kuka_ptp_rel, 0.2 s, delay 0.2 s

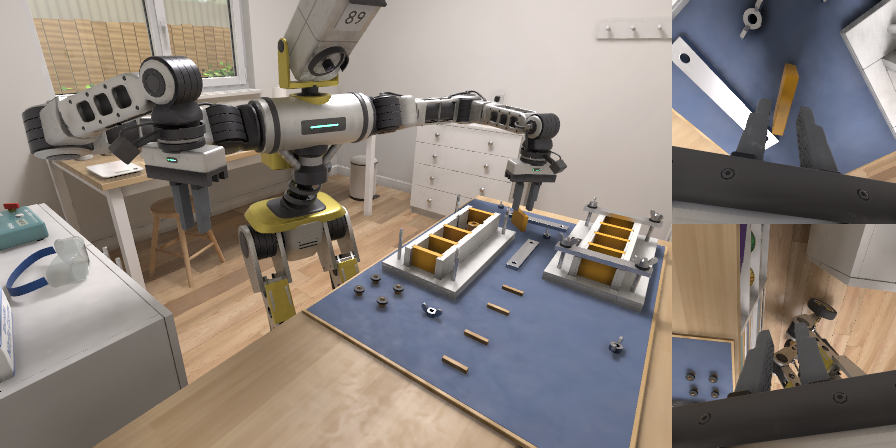R joints 121 81 -98 119 -74 107 92, 330 -350 201, 0 0 -100, -78 -62 0, 22. L joints 108 91 -109 104 -90 90 -18, 349 473 71, 0 0 -100, -52 -85 0, 26. Torso joints 371. Base. Camera 904 -432 452, -78 46 -42, 50 86 1

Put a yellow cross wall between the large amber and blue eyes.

L: PTP_REL {A1 -1.14, A2 -0.04, A3 -0.65, A4 -0.12, A5 -0.40, A6 -1.74, A7 -0.07}
